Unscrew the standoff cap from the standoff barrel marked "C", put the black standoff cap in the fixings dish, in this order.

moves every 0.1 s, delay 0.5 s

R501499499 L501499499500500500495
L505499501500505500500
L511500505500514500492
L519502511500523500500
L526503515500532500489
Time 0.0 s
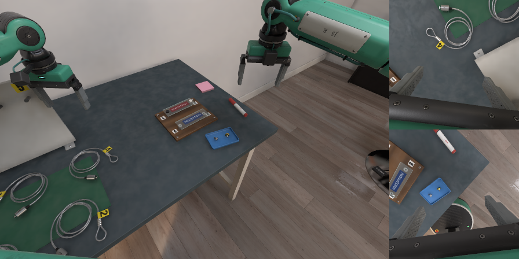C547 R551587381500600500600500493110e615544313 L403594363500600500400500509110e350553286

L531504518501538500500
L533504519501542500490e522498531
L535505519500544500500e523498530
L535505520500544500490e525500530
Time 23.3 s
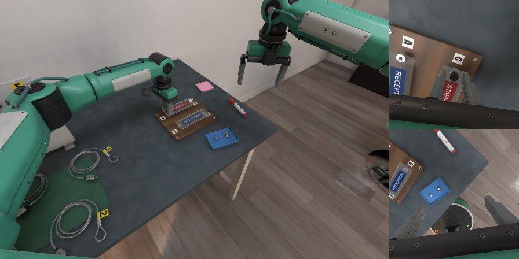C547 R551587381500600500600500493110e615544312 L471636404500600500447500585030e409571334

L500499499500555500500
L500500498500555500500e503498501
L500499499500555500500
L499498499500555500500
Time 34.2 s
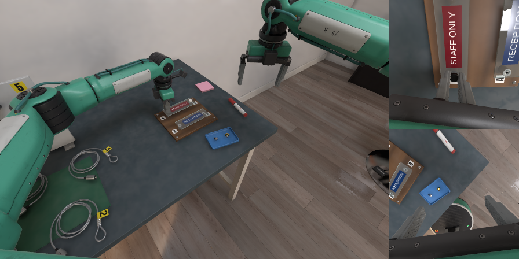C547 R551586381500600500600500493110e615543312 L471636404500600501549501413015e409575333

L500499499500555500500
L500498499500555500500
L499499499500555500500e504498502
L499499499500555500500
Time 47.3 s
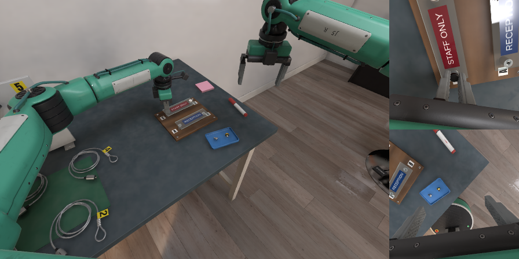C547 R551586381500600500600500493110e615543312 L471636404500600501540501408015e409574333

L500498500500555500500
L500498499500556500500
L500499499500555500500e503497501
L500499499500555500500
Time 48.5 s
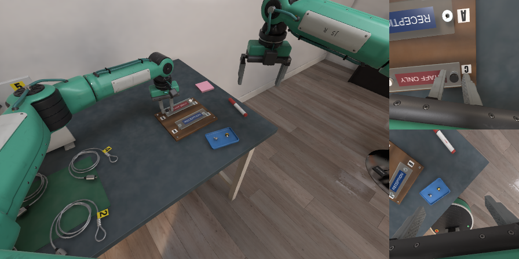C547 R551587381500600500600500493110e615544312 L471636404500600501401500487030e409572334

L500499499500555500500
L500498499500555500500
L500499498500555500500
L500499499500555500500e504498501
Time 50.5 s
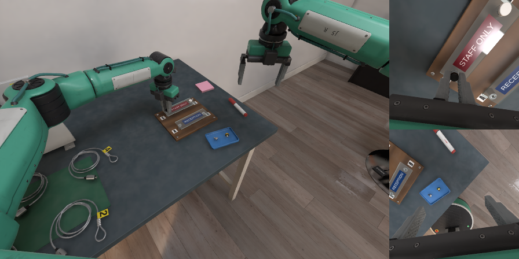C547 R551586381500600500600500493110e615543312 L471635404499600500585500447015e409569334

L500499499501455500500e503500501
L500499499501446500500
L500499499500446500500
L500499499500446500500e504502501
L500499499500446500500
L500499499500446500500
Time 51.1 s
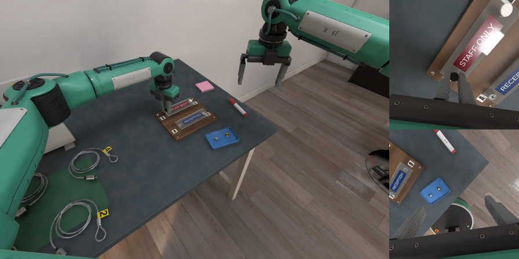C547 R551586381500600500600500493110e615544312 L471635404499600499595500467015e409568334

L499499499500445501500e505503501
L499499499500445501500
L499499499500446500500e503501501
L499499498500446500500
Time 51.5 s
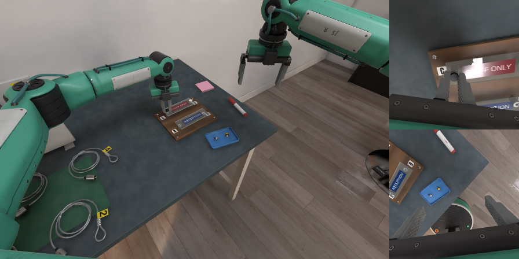C547 R551586381500600500600500493110e615543312 L471635404500600499589500546015e409569334

L499499498500446501500
L499499498500446501500e504501501
L499499498500446500500
L499499498500446500500
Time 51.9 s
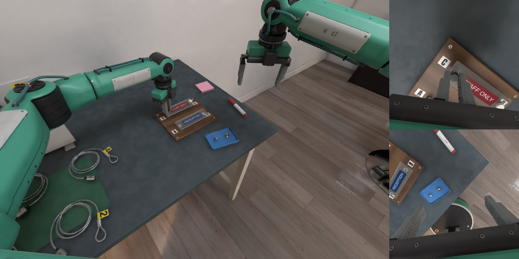C547 R551587381500600500600500493110e615544312 L471636404500600500526500597015e409570334

L499499498500445500500e504503501
L499499497500445500500
L500499497500446500500
L500499497499446500500e504501501
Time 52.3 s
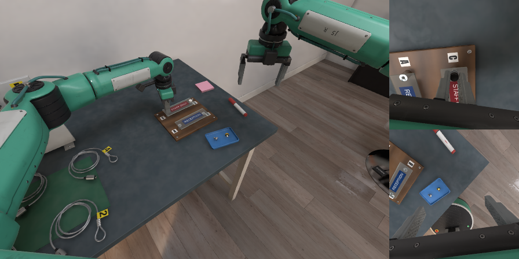C547 R551586381500600500600500493110e615543312 L471635404500600500448500585015e409570334

L500499497499446500500
L500499497500446500500
L500499497500446500500
L500499498499445500500e505503500
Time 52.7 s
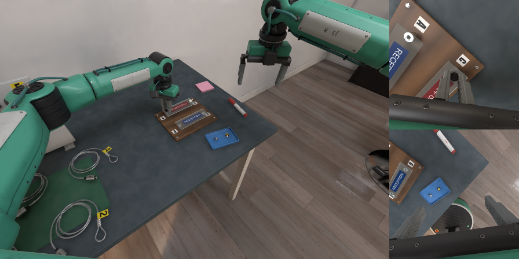C547 R551587380500600500600500493110e615544312 L471636404501600501402500519015e408572333

L500498498499445500500
L500498498500446500500e504501501
L500498498501446500500
L501498498500446500500
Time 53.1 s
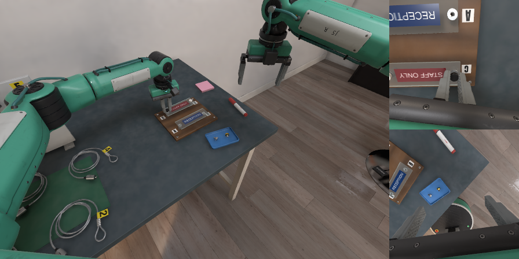C547 R551586380500600500600500493110e615543312 L471635404500600501419501442015e408572333

L500498498500449500500e505504501
L500497499500463500500
L500497499500479500500
L500498499500491500500
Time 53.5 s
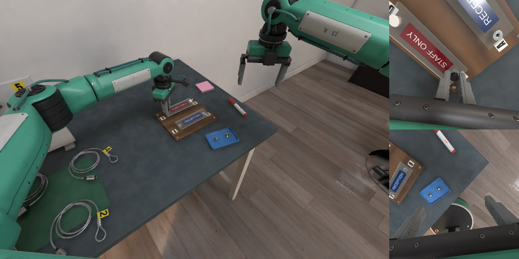C547 R551587381500600500600500493110e615544312 L471635404500600500487500401015e409573333

hold
hold
R504499497 L500494498500502500500
R509499496 L502488498500505500500
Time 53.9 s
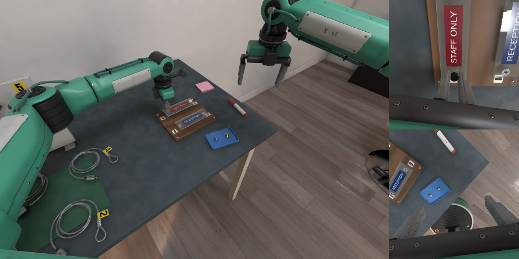C547 R551587381500600500600500493110e615544312 L471635404500600500549500413015e409574333

R516499494 L508482495500509500500
R523499492 L516479489500512500500e505488503
R530499490 L528480482500517500500
R533499489 L538483476500521500500
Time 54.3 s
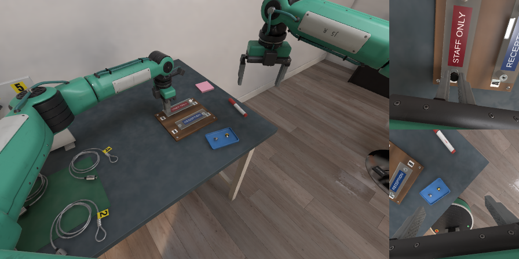C547 R551587381500600500600500493110e615544312 L471635404500600500553500415015e409574333

R535499488 L544489473500522500500
R537499488 L544494472500522500500
R536499488 L544498472500522500500e524500505
R534499489 L544500472500522500500e527501505
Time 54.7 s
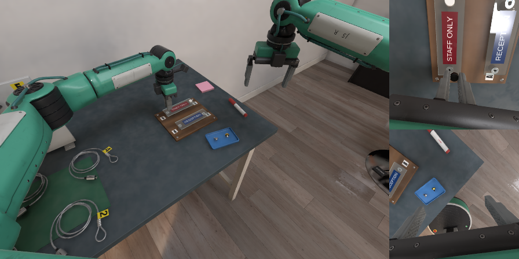C547 R560586378500600500600500493110e623544307 L476627401499600500540500408015e410569334

R529499490 L544503472499522499500e528503504
R525499492 L543507473499522499500e529505503
R517499494 L542511473500522500500e531507502
R510499495 L540515474500522500500e532510501
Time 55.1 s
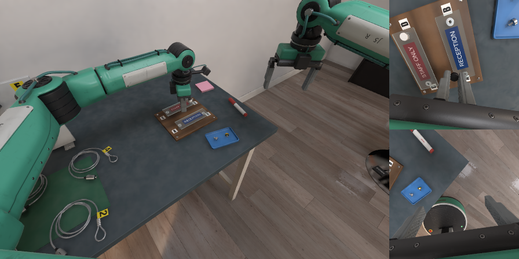C547 R575586374500600500600500493110e632546299 L494623389499600501507501400015e418568337

R504499497 L533519479500520499500e528511500
L524521484500516499500
L513518490500512499500
L505515495500508499500
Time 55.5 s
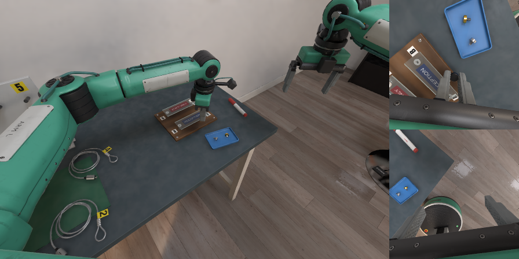C547 R587587370500600500600500493110e638547292 L513626378500600500474500404015e430570338

R499498499 L501507498
L500502499501501500500
L499499499
L499499499500500500500
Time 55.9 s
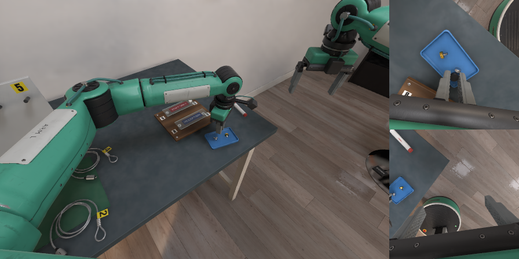C547 R589587370500600500600500493110e639547291 L527634369500600500448500415015e439575338

hold
hold
R498498498 L498499499
R497498498
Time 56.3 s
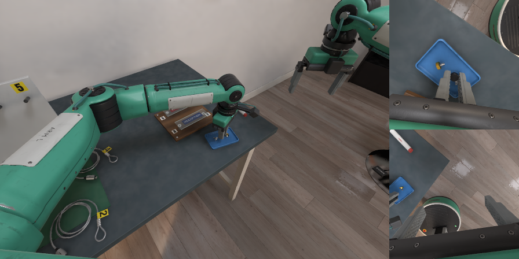C547 R589587370500600500600500493110e639547291 L528638369500600501444501417015e439576337

hold
hold
hold
L499500499
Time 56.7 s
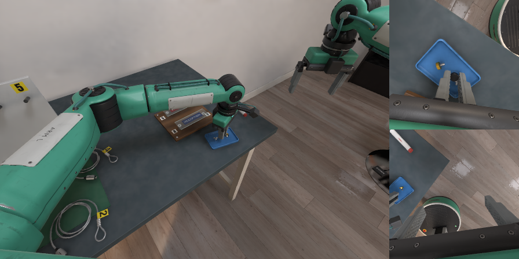C547 R589587369500600500600500493110e639547291 L528637369500600500444500417015e439576337

L498502498
L498503497
L498504496
L498504496
L498504496
L499504497
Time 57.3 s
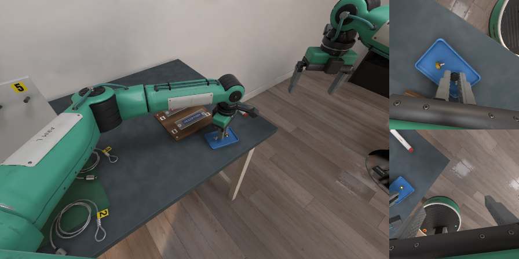C547 R589586369500600500600500493110e639547291 L528638369500600500444500417015e439576337

L499504498
L499504499
L499503499
L499503499
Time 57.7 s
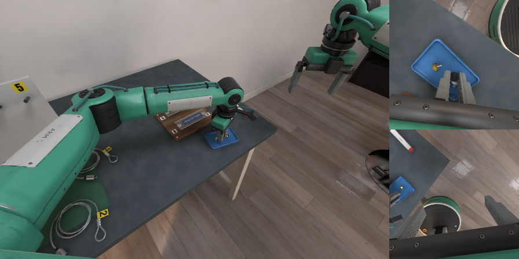C547 R589586369500600500600500493110e639547291 L527640367500600500444500417015e438578337

L499503499
L499499499
hold
hold
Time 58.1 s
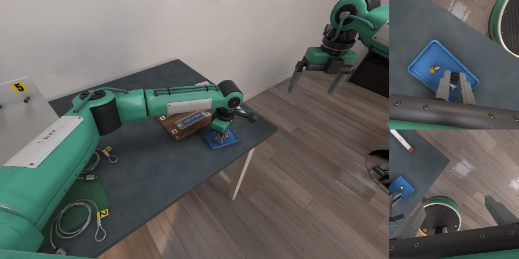C547 R589587369500600500600500493110e639547291 L527642367500600500444500417015e439579337

hold
hold
hold
L499499499500500500510
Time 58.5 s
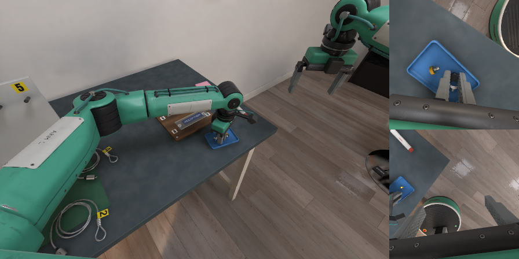C547 R589587369500600500600500493110e639547291 L527643367500600500444500417015e439579337

L499499499500500500508
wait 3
L499496499
L499491499
L499482499
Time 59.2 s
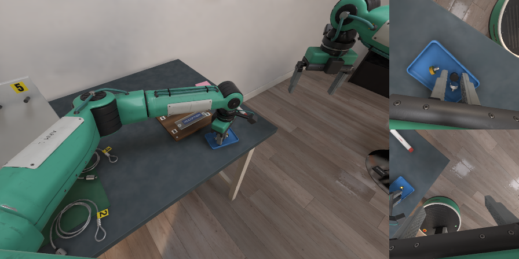C547 R589586369500600500600500493110e639547291 L527643367500600500444500417025e439579337

L499473499500500500532
L499463499
L499458499500500500540
L499460499500500500540e501477503
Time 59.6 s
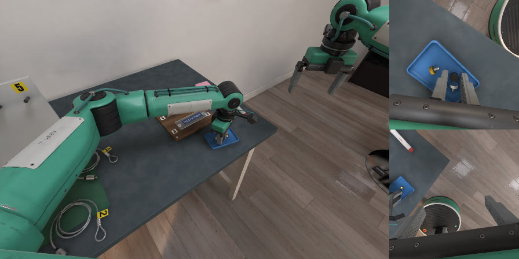C547 R589586369500600500600500493110e639547291 L527642367500600500444500417023e439578337

L499467499500500500540e501480502
L499475499500500500523
L500483499
L499491499
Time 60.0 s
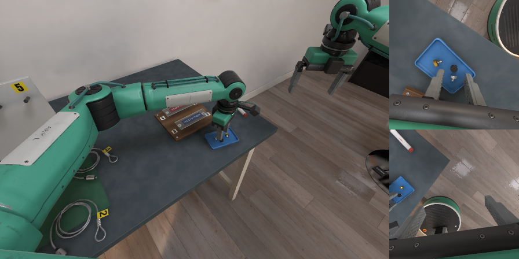C547 R589586369500600500600500493110e639547291 L527629367500600500444500417059e438572338

hold
hold
hold
hold
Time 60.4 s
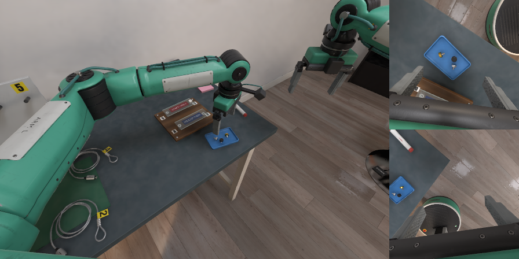C547 R589587369500600500600500493110e639547291 L527616367500600500444500417110e438565339

hold
hold
hold
hold
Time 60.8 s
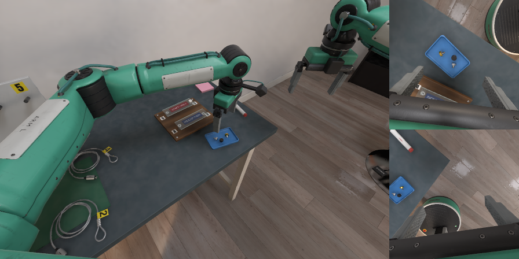C547 R589587369500600500600500493110e639547291 L527615367500600500444500417110e438565339

hold
hold
hold
hold
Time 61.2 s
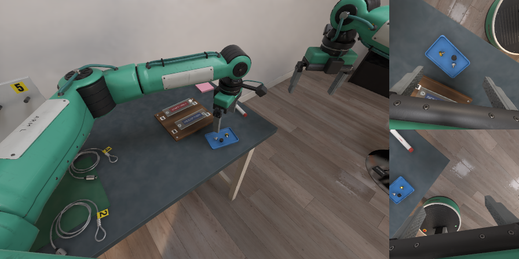C547 R589587369500600500600500493110e639547291 L527615367500600500444500417110e438565339

hold
hold
hold
hold
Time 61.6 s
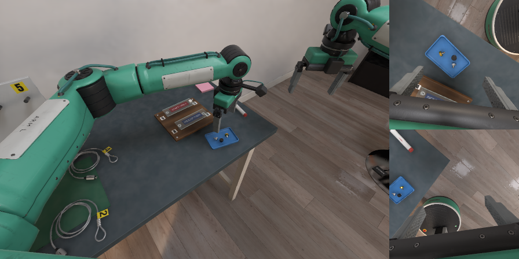C547 R589587369500600500600500493110e639547291 L527615367500600500444500417110e438565339

done
